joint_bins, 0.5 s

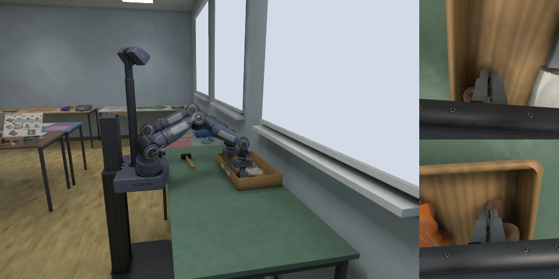R joints -27 77 -59 58 -139 -65 71, 631 -164 60, 0 0 -100, -100 -6 0, 3. L joints -14 68 -3 58 -19 60 -64, 616 71 60, 0 0 -100, 100 7 0, 4. Torso joints 595. Base. Camera 140 -1586 688, 19 95 -25, 98 -19 0

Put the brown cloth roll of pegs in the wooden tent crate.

131 132 129 124 129 129 129 0 129 132 128 124 128 128 127 0 128 128 128 128
